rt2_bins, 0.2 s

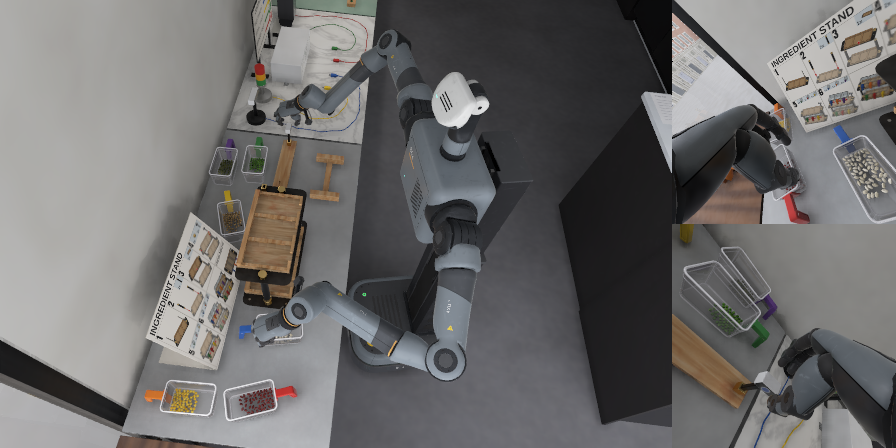R 461 -611 155, -7 -29 -96, 97 -24 0, 43, tips 17 17 123, 26 77 125, 6 77 124, -13 40 67. L 566 319 254, 0 1 -100, -99 -11 0, 20, tips 17 -21 124, 26 -72 125, 6 -44 74, -13 -40 67. Base. Camera 488 742 1462, -10 -54 -84, -99 12 5

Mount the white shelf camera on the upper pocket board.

0 128 126 114 128 128 129 141 128 128 128 128 128 128 128 128 128 128 128 128 128 128 128 128 128 128 202 128 128 128 128 128 128 128 128 128 128 128 128 128 128 128
